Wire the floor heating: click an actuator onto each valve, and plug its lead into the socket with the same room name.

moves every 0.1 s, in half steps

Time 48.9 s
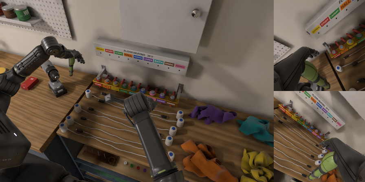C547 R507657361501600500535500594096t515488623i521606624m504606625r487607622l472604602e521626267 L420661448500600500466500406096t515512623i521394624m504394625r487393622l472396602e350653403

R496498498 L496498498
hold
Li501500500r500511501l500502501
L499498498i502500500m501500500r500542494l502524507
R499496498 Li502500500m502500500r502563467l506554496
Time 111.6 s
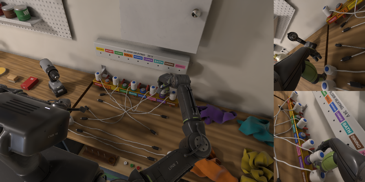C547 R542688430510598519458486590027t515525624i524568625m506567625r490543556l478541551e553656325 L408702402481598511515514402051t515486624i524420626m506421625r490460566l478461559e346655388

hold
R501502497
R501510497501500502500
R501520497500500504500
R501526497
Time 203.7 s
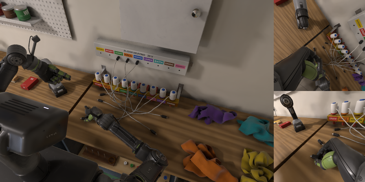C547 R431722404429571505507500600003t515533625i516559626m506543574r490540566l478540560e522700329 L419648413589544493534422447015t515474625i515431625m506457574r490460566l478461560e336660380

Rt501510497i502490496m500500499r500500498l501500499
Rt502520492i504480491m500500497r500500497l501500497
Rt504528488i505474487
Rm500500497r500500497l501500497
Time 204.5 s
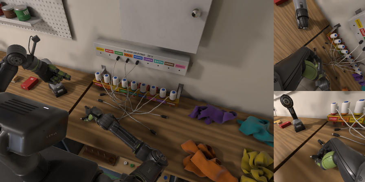C547 R431721404429571505507500600000t514535624i516557625m507544568r490539560l479540554e522700329 L419648413589544493534422447015t515474625i515431625m506457574r490460566l478461560e336660380

R512470493m500500497r500501497l500501498
R524450489496504501500
R539436483491512505500m500500497r500501498l500501498
R554430478482522509500
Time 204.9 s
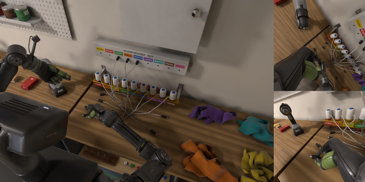C547 R437710402428569507514505599000t514535624i516557625m507544565r490540558l478541552e526697329 L419648413589544493534422447015t515474625i515431625m506457574r490460566l478461560e336660380

R565430474474532512500
R569432472471538513500m500501499r500501499l500501499e532478494
R571434472468540516500
R573434473468540516500
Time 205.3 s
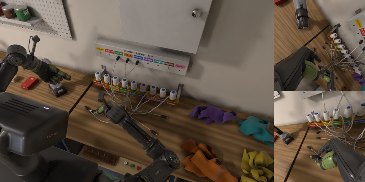C547 R452695397423563514540529587000t514535624i516557625m507545563r490541557l478542551e533693327 L419648413589544492534422447015t515474625i515431625m506457574r490460566l478461560e336660380

R573434473467542514500m500501499r500502499
R574432475465542515500
R575434477468542518500
R576438487472542521500
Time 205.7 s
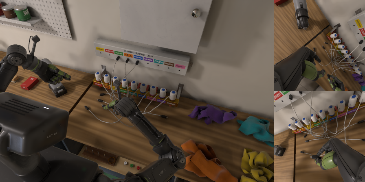C547 R468681393422557525559553561001t514535624i516557625m507545563r490543556l478542551e538687328 L419648413589544493534422447015t515474625i515431625m506457574r490460566l478461560e336660380

R579442500473540525500
R581446512476540528500
R580450521481542530500e523474494
R580450526484542532500e534460487
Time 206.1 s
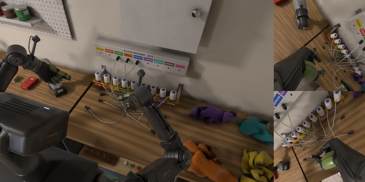C547 R485669397421546542560574532001t514535624i516557625m507545563r490543556l478542551e542681327 L419648413589544493534422447015t515474625i515431625m506457574r490460566l478461560e336660380

R579452528484542532500e530462489
R572462537488542532500
R562478552491542533500
R551492568496542536500
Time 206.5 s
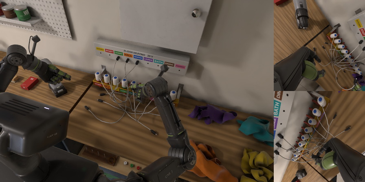C547 R501662408429531563546589508001t514535624i516557625m507545563r490543556l478542551e546676326 L419648413589544493534422447015t515474625i515431625m506457574r490460566l478461560e336660380

R544502578500542534500e472522521
R539510582501544536500
R538510584502544535500
R535506583503538531500
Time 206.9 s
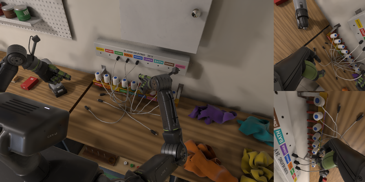C547 R510664427446514583522598497001t514535624i516557625m507545563r490543556l478542551e539680331 L419648413589544493534422447015t515474625i515431625m506457574r490460566l478461560e336660380

R531504578503532525500
R528502571503524518500
R522500560504514511500
R516498543504508505500
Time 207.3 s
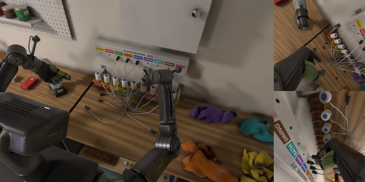C547 R516665443458507590509600496001t514535624i516557625m507545563r490543556l478542551e533678338 L419648413589544493534422447015t515474625i515431625m506457574r490460566l478461560e336660380

R512496526503506501500
R504496511
hold
R501498497
hold
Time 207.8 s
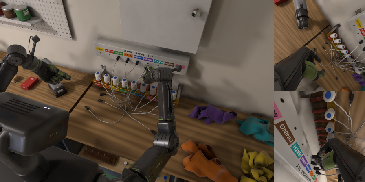C547 R517664445459506591509600497001t514535624i516557625m507545563r490543556l478542551e532677340 L419648413589544493534422447015t515474625i515431625m506457574r490460566l478461560e336660380

R501498497498500501500
R503498501493502503500
R504496505489504504500
R505498509493504503500
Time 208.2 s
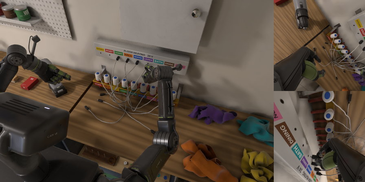C547 R517665446460509591507599493001t514535624i516557625m507545563r490543556l478542551e531674341 L419648413589544493534422447015t515474625i515431625m506457574r490460566l478461560e336660380

R505498509
R507500506
R507498506
R503500503
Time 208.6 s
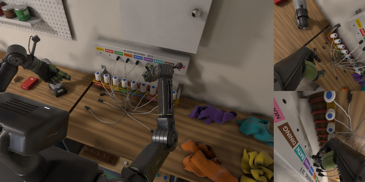C547 R519665449461511592506599491001t514535624i516557625m507545563r490543556l478542551e530672343 L419648413589544493534422447015t515474625i515431625m506457574r490460566l478461560e336660380

R503500501
R504498500
R504494500
R501494502
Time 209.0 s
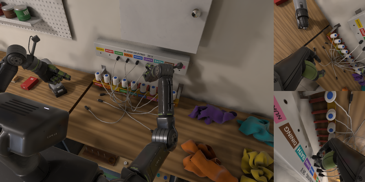C547 R519665449462511592507599491001t513535624i516557625m507545563r490543556l478542551e530672343 L419648413589544493534422447015t515474625i515431625m506457574r490460566l478461560e336660380

R497494503
R498494505
R500494504501500502500
R501496504
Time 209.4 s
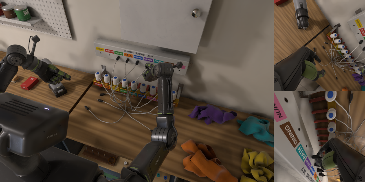C547 R519665449461511592506599490001t513535624i516557625m507545563r490543556l478542551e529671344 L419647413589544493534422447015t515474625i515431625m506457574r490460566l478461560e336660380

hold
hold
R501494504t507526489
R502494506
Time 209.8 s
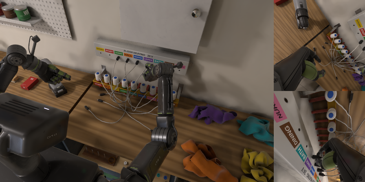C547 R519665450461511592506599490001t513536624i516557625m507545563r490543556l478542551e529671344 L419648413589544493534422447015t515474625i515431625m506457574r490460566l478461560e336660380

R503492507
R501492508
R502494510
hold
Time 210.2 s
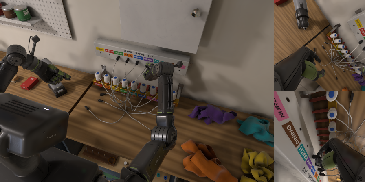C547 R519664450461511591506599490001t514535624i516557625m507545563r490543556l478542551e529670344 L419647413589544493534422447015t515474625i515431625m506457574r490460566l478461560e336660380

R502494506
hold
hold
hold
R501496502t503513496i502487495 L518504491503502501500
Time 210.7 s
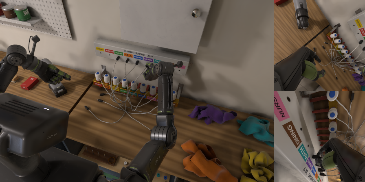C547 R519664451461511591506599490001t514535624i516557625m507545563r490543556l478542551e529670345 L420648413589544493534422447015t515474625i515431625m506457574r490460566l478461560e336660380

R502496499t501500500i500499500 L538514482507506502500
R502498499t500498500i500502500 L565526469513512501500
R501498497t500496500i500504500 L587534459518518502500
R506496487t501492500i500509500m500500502r500499502l500499501 L600538452520520501500
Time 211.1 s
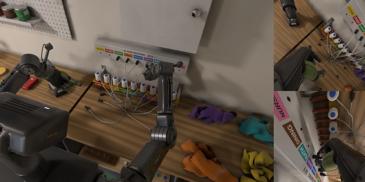C547 R519664451461511592506599491006t513532624i516561625m507545563r490543556l478542551e529670344 L435654406588547488530429436015t515474625i515431625m506457574r490460566l478461560e343663384

R510494471t501492500i499510500m500498506r500497503l501498505 L605542448522522501500
R513492450499498498500i499506500m500499505r500498506l500499503 L606542448524522502500
R515490432501496497500t501498500m500499507r500499504l501499505e537524461 L606542448522522502500
R505486415502494495500m500500505l501499504e542528452 L606542448522520502500
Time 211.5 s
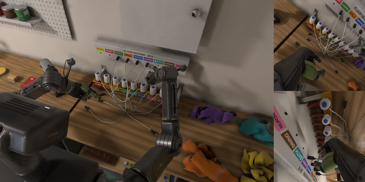C547 R522663439460511591507599491016t515525624i515568625m507544570r490540561l478540556e534675339 L458664396584551482519441421015t515474625i515431625m506457574r490460566l478461560e359669391

R490484404504490492500m499500505r500500502 L603544451524522502500
R480482394504484488500r500500502l500499502 L590548456526524501500
R479480391503480484500r500500502l500500502 L573554460529526502500
R494476391502476478500m500500501r500500502 L552562468533532503500
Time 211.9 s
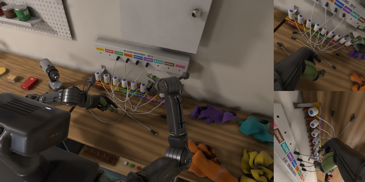C547 R518659417451513586518598495016t515525624i515569625m506544573r490540564l479539559e543681327 L477676386579557477503459409015t515474625i515431625m506457574r490460566l478461560e375676392

R513474393501472474500r500500502 L536568476537536503500e495528487
R533472394500468470500r500500502 L525574480537536503500e482526485
R544470394501464468500e561460424 L523576481539538502500e482526485
R548470395500464466500e572438401 L528574479537540503500
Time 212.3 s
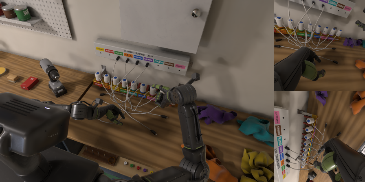C547 R526654393437526573540592502016t515525624i515569625m506543574r490540566l479539560e554676313 L484693382570566474476487404015t515474625i515431625m506457574r490460566l478461560e374682389

R551468396500466466500e565428388 L540570476530540501500
R548468399501468468500e546434395 L560564471522544501500
R541472410500470472500e530446408 L579560471513546500500
R531478433501476478500e517458432 L587554481504544499500
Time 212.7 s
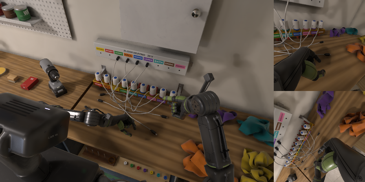C547 R536648372429541558557581514016t515525624i515569625m506543574r490540566l479539560e565662290 L498707375559571461445500416015t515474625i515431625m506457574r490460566l478461560e380685389

R518486457499484485500e508474459 L585546494500538500500
R507492478499492492500 L570532523500526500500
L553520551499514498500
L537512570
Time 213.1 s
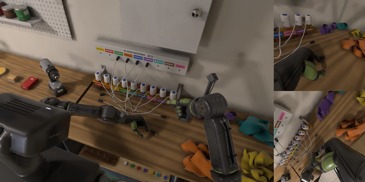C547 R538648368428545553561578516016t515525624i515569625m506543574r490540566l479539560e566659284 L513715381551571451431500427015t515474625i515431625m506457574r490460566l478461560e393679391

L528506575
L519504561
L512500538
L505498519
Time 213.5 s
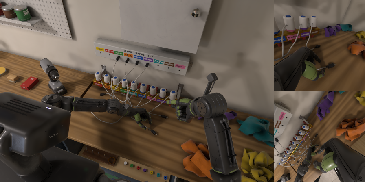C547 R538648368428545553561578516016t515525624i515569625m506543574r490540566l479539560e566659284 L517716392551570451431499427015t515474625i515431625m506457574r490460566l478461560e399675392

hold
hold
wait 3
R494498500 L495500498
L493500498
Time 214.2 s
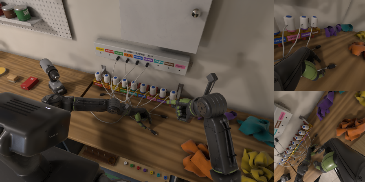C547 R538648368428544553560578516016t515525624i515569625m506543574r490540566l479539560e566659284 L517716393551571451432499427015t515474625i515431625m506457574r490460566l478461560e399675392

hold
hold
hold
L501490491
L505484485
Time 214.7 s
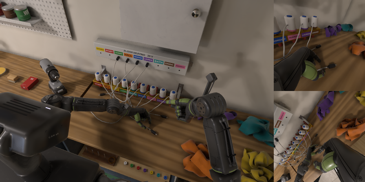C547 R537648368428544553560578516016t515525624i515569625m506543574r490540566l479539560e566659284 L517716392551571451432499427015t515474625i515431625m506457574r490460566l478461560e399675392

L513486478502500499500
L519496471502498499500
L521510471
L521520475t500494500i500505500
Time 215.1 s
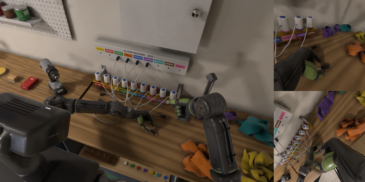C547 R537648368428544553560578516016t515525624i515569625m506543574r490540566l479539560e566659284 L521716387552571452432500426015t515474625i515431625m506457574r490460566l478461560e402677390

L513518484e521508492
R496496500 L507512491t500494500i500505500
Lt499494500i500505500
Lt499495500i500505500
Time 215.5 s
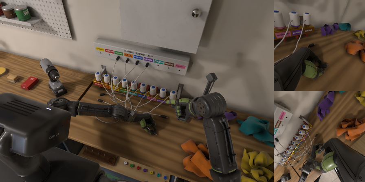C547 R537647368428545553561578516016t515525624i515569625m506543574r490540566l479539560e566659285 L524719385552571452432500426006t516468625i515437626m506457574r490460566l478461560e405678389

L497498497t499494500i500505500
Lt500494499i501506500
Lt500493498i501507498l501500499
Lt501483493i503517493m500500497r500499498l501500498
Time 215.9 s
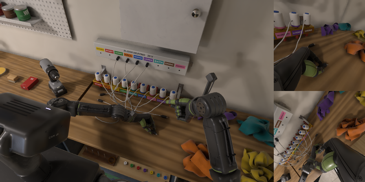C547 R537647368428545553560578516016t515525624i515569625m506543574r490540566l479539560e566659285 L523719385552571452432500426001t515464625i516440626m506457574r490460566l479461560e405678389

Lt502479491i504520491r500500497l501500497
Lt501486495i502512495m500500497r500500497
Lt501487496m500500497r500500497l501500497
Lt501488496m500500497r500500497
